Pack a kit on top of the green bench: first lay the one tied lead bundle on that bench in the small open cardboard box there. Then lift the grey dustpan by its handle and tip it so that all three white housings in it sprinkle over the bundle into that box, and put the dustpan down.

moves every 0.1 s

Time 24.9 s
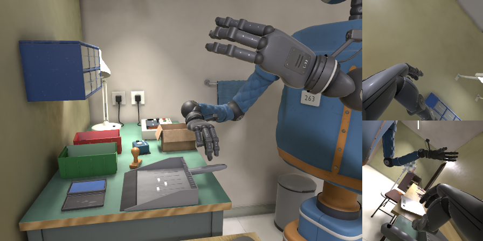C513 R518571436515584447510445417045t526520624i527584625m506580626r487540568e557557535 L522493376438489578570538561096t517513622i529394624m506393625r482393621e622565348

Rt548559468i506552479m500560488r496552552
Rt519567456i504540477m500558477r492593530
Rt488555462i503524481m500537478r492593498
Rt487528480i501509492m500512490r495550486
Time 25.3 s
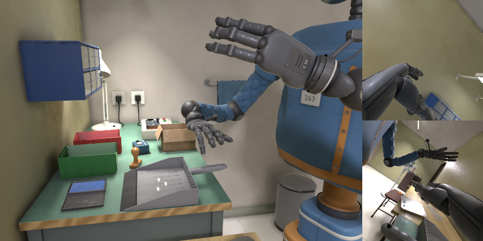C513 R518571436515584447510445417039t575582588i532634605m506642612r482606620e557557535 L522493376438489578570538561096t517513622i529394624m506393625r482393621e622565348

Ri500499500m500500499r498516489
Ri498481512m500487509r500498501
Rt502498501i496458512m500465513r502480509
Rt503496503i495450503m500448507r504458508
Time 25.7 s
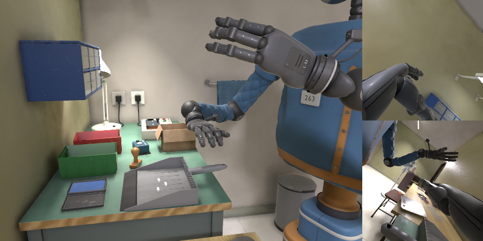C513 R518571436515584447510445417011t563599576i531620611m506634615r480631608e557557535 L522493376438489578570538561096t517513622i529394624m506393625r482393621e622565348

Rt503496503i496461494m500451497r504453502
Rt503497502m500471492r503464494
hold
Ri500498499m500497498r501493496
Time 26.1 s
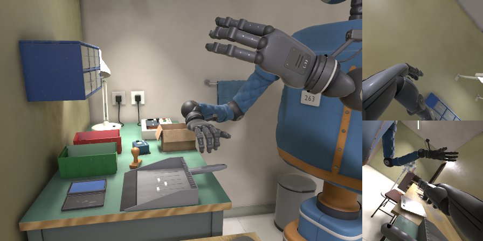C513 R518571436515584447510445417000t566596579i527582605m506586612r484582608e557557535 L522493376438489578570538561096t517513622i529394624m506393625r482393621e622565348

Rt503498500r500497497
Rt514494492
Rt515494492r500499499
Rt516492491
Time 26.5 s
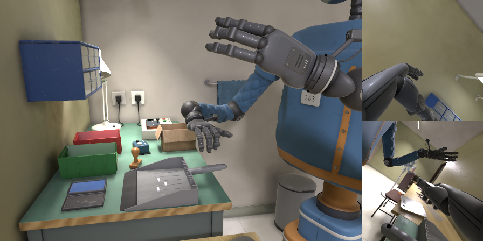C513 R518571436515584447510445417000t577591574i527581605m506585611r484579605e557557535 L522493376438489578570538561096t517513622i529394624m506393625r482393621e622565348

Rt518488493
Rt517486494
Rt517484494
Rt515483494
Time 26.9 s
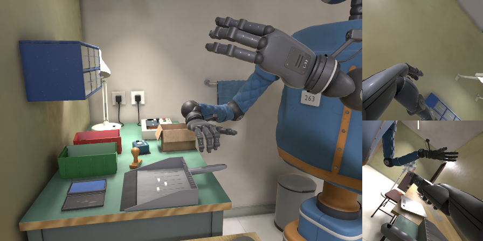C513 R518571436515584447510445417000t596577566i527581605m506585611r484579605e557557535 L522493376438489578570538561096t517513622i529394624m506393625r482393621e622565348

Rt514482493
Rt513481492
Rt511480492
Rt510480491
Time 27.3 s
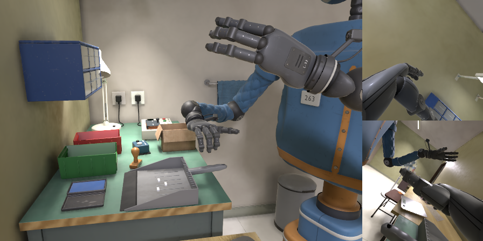C513 R518571436515584447510445417008t611558559i527581605m506585611r484579605e557557535 L522493376438489578570538561096t517513622i529394624m506393625r482393621e622565348

Rt509479490
Rt507479490
R502506500
R502516500
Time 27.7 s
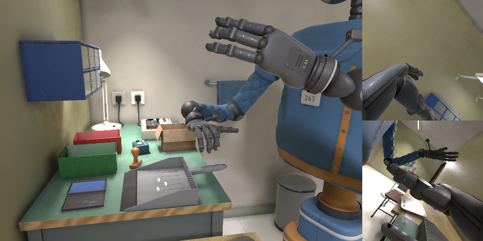C513 R518572436515584447510445417035t622532547i527581605m506585611r484579605e557557534 L522493376438489578570538561096t517513622i529394624m506393625r482393621e622565348

R501529500
R501541500
R502545500
R502542500
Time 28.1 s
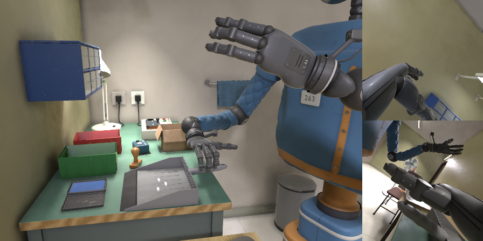C513 R518586436515583447510445417038t622529545i527581605m506585611r484579605e562561531 L522493376438489578570538561096t517513622i529394624m506393625r482393621e622565348

R501532500
R500522500
R501512500501500500500
hold
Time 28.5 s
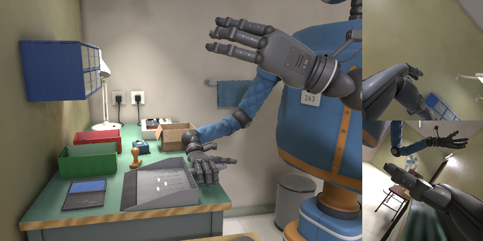C513 R518600436515583447510445417038t622529545i527581605m506585611r484579605e564564527 L522493376438489578570538561096t517513622i529394624m506393625r482393621e622565348

hold
Ri500498501m500498501r500498501
Ri499494504m500493504r501493504
Ri499494504m500493504
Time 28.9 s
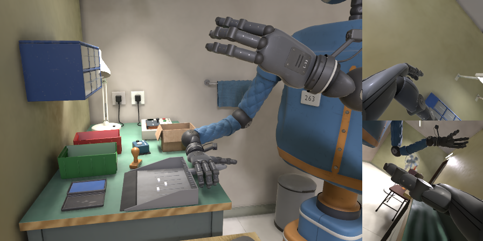C513 R518600436515584448510446416035t622529545i527578608m506582614r485575608e564564527 L522493376438489578570538561096t517513622i529394624m506393625r482393621e622565348

Ri499488496m500487495r501488495
Ri499488495m500487495r501488495
Ri499488495m500487494r501488494
Ri499490494m500488493r501489493
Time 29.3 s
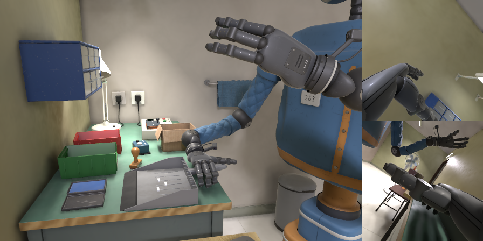C513 R518600436515584448510446416020t622529545i526564603m506566609r486561603e564564527 L522493376438489578570538561096t517513622i529394624m506393625r482393621e622565348

Ri499490493m500489493r501490493
Ri499490493m500490492r501490492
Ri499491492m500491492r501491492
Ri499492492m500491491r501492491
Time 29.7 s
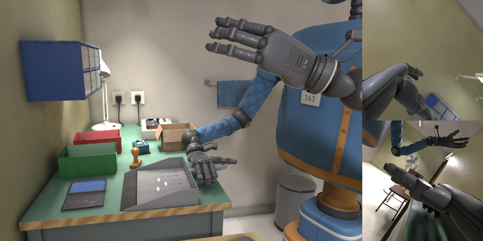C513 R518600436515584448510446416008t622529545i525552593m506554598r487549592e564564527 L522493376438489578570538561096t517513622i529394624m506393625r482393621e622565348

Ri500493491m500492491r500493491
Ri500494491m500493491r500494491
Ri500495491m500494490r500495491
Ri500495491m500495490r500495490
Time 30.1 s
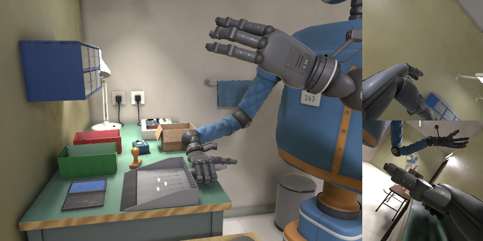C513 R518600436515584448510446416000t622529545i524545584m506546588r487542582e564564527 L522493376438489578570538561096t517513622i529394624m506393625r482393621e622565348

Ri500496491m500496490r500496490
Ri500497491m500496490r500497490
Ri500498491m500497490r500498491
Ri500498491m500498490r500499491
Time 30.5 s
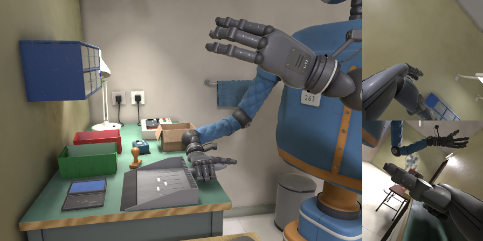C513 R518600436515584448510446416000t622529545i524540571m506540574r487537569e564564527 L522493376438489578570538561096t517513622i529394624m506393625r482393621e622565348

Ri500499491m500499491r500499491
Ri500500492m500500493r500500491
Ri500500492m500500495r500500491
R500497500i500501494m500501494r500501491
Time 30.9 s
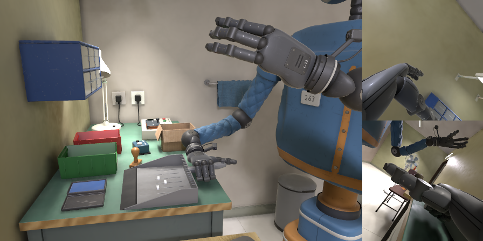C513 R518600436516584447510446417000t622529545i524539564m506540566r487536562e564564527 L522493376438489578570538561096t517513622i529394624m506393625r482393621e622565348

R501490499i500502496m500502494r500501491
R503480498i500504499m500502494
R505468498i500505501m500503496
R506460499i501506502m500504497r500503495
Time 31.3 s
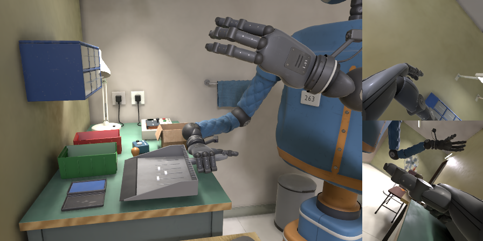C513 R519590435516584448509446416000t622529545i525540565m506539564r487535560e563562529 L522493376438489578570538561096t517513622i529394624m506393625r482393621e622565348

R506457500
R506459501
R505468501
R504477501
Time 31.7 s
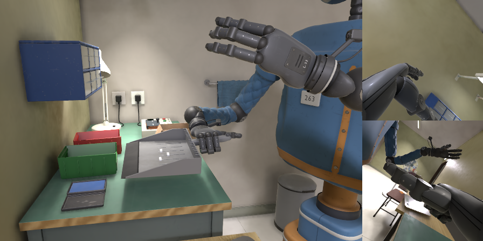C513 R521576435516584448509446416000t622529545i525543567m506540564r487535560e560558534 L522493376438489578570538561096t517513622i529394624m506393625r482393621e622565348

R502487501
hold
hold
R506497507501501502500
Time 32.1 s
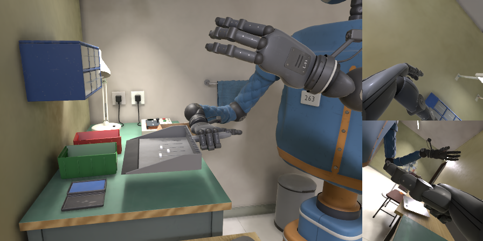C513 R521574436516584448509446416000t622529545i525543567m506540564r487535560e560557535 L522493376438489578570538561096t517513622i529394624m506393625r482393621e622565348

R511494515502502503500
R515492524503503503500
R518491530503503503500
R522491536504503503500
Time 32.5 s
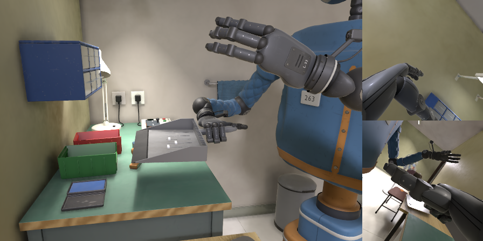C513 R528571447511586451507450414000t622529545i525543567m506540564r487535560e567552545 L522493376438489578570538561096t517513622i529394624m506393625r482393621e622565348

R525491540506503503500
R526491543506504503500
R526492544506504503500
R527493544506504503500
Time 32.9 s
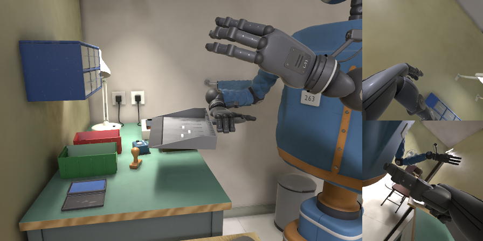C513 R538568466506590457503457410000t622529545i525543567m506540564r487535560e585541557 L522493376438489578570538561096t517513622i529394624m506393625r482393621e622565348

R527494544506504503500
R526495544506504503500e557484498
R525496544507504503500e559495486
R526497545507504503500e558506472
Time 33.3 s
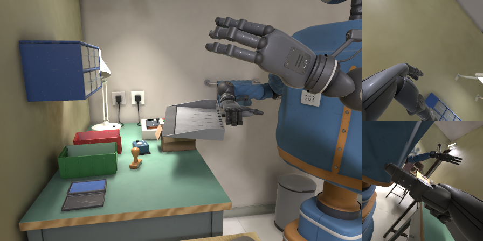C513 R549567486500594465498465406000t622529545i525543567m506540564r487535560e611535557 L522493376438489578570538561096t517513622i529394624m506393625r482393621e621565348

R526498545507504502500e553513464
R526499544506504502500e544512463
R526500544506504502500e537500471
R526501545506505502500
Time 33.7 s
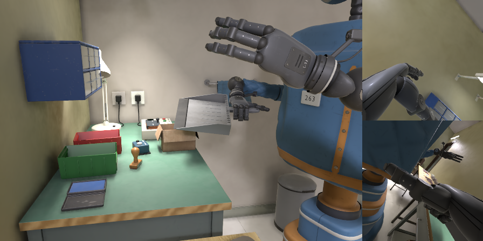C513 R559567506496596474493473404000t622529545i525543567m506540564r487535560e632538543 L522493376438489578570538561096t517513622i529394624m506393625r482393621e621565348

R525502545506504503500
R525503545507504503500
R524503543506504503500 L501499500
R521503538505504502500
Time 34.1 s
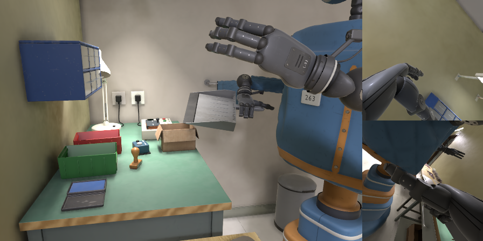C513 R569568525491598482487481403000t622529545i525543567m506540564r487535560e643530537 L522493376438489578570538561096t517513622i529394624m506393625r482393621e622565348

R518503532505503502500
R514503524504502502500
R510502516503502501500
R505500508
